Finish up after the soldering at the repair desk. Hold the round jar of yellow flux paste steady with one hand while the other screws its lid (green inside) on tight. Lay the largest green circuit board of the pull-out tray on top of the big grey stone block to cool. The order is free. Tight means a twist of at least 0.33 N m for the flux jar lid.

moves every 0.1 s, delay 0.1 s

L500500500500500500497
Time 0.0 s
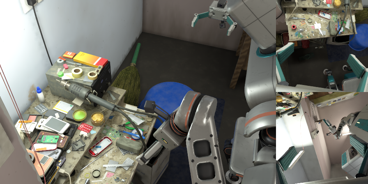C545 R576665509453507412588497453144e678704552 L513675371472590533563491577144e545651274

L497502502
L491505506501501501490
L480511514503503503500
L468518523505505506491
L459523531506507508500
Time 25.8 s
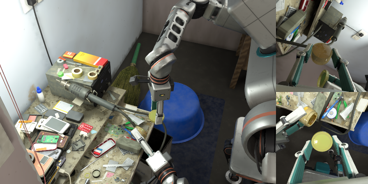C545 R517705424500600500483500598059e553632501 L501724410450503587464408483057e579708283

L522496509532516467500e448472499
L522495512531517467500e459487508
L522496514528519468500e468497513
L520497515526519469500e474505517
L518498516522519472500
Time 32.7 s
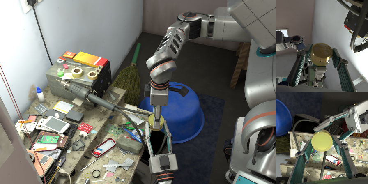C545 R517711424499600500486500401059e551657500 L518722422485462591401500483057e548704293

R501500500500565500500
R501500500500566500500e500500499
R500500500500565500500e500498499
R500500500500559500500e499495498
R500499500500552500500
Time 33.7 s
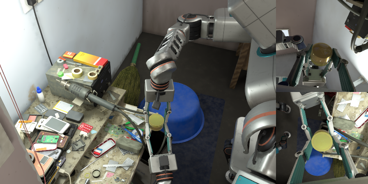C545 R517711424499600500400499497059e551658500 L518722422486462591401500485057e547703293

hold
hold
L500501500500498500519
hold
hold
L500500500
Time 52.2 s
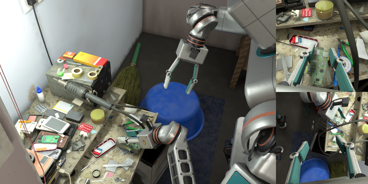C545 R538692447472591469404472505080e570669542 L487746426431560540561520576044e547722319

hold
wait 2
L500496499
L500491498501500500505
L500482491502501499500
L501475482503503497516
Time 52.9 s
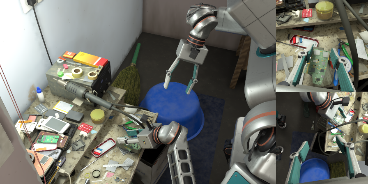C545 R538692447472591469404472505080e570669542 L487745426431560540561520577051e547722318

L502470468505505494500
L504467458506506491509
L505467453507506490500
L506469455507506491503
L505475464506505493500
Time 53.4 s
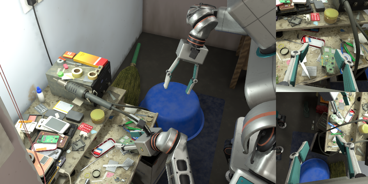C545 R538692447472591469404472505080e570669542 L488732411440563549568508573079e545709301

L503482474504504495500
L502490486
L500495494501502498500
hold
hold
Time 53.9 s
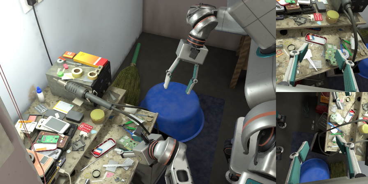C545 R538692447472591469404472505080e570669542 L490726403446564555571500570080e546692286

hold
hold
L500501500
Le503504501
hold
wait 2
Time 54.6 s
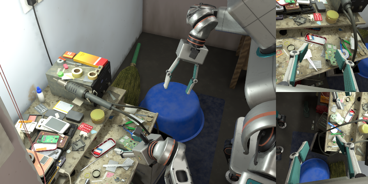C545 R538692447472591469404472505080e570669542 L490726403446564555572500570080e546693286

hold
hold
hold
hold
hold
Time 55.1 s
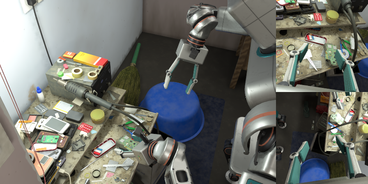C545 R538692447472591469404472505080e570669542 L490726403446564555572500570080e546693286

hold
hold
hold
hold
hold
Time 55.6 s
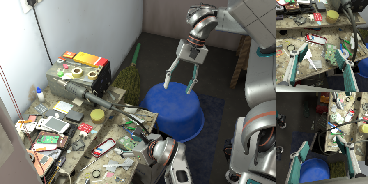C545 R538692447472591469404472505080e570669542 L490726403446564555572500570080e546693286

done
